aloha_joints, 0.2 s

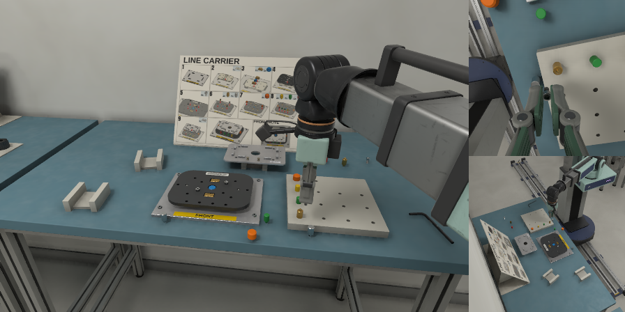R joints 64 95 66 66 0 -95 -54, 310 -528 940, -1 0 -100, -16 -99 0, 8. Torso joints 630. Base. Camera 385 -22 1279, 12 -88 -46, -99 -14 0
[1.111, 1.651, 0.066, 0.066, -0.005, -1.654, -0.948, 0.08, 0.630, 0.000, 0.000, 0.000]

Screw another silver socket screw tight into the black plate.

[1.071, 1.647, 0.080, 0.080, 0.003, -1.650, -1.327, 0.00, 0.630, 0.000, 0.000, 0.000]
